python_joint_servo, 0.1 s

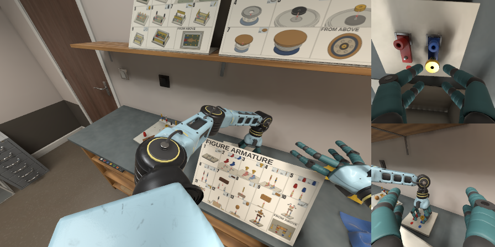R joints 67 9 -70 74 -62 20 -144, 566 206 337, 26 96 -8, 97 -26 0, 112, tips 19 -66 131, 19 66 131, -19 66 131, -19 -66 131. L joints 75 45 -88 47 -83 83 -35, 544 400 79, -14 -15 -98, 82 -58 -3, 34, tips 18 25 131, 19 -25 131, -19 -25 131, -19 25 131. Torso joints 800. Base. Head 72 38. Camera 81 84 652, 23 75 -62, 95 -30 0
right.servo_j([1.168, 0.161, -1.230, 1.285, -1.077, 0.351, -2.519])
right.gripper.move(0.112)
right.move_thumb(0.019, -0.066, 0.131)
right.move_index(0.019, 0.066, 0.131)
right.move_middle(-0.019, 0.066, 0.131)
right.move_ring(-0.019, -0.066, 0.131)
left.servo_j([1.304, 0.794, -1.544, 0.822, -1.445, 1.456, -0.610])
left.gripper.move(0.034)
left.move_thumb(0.018, 0.025, 0.131)
left.move_index(0.019, -0.025, 0.131)
left.move_middle(-0.019, -0.025, 0.131)
left.move_ring(-0.019, 0.025, 0.131)
torso.move(0.800)
base.move(0.000, 0.000, 0.000)
head.move(1.264, 0.668)

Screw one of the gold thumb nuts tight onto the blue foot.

left.servo_j([1.279, 0.870, -1.513, 0.918, -1.413, 1.342, 0.016])
left.gripper.move(0.033)
left.move_thumb(0.018, 0.025, 0.130)
left.move_middle(-0.019, -0.024, 0.131)
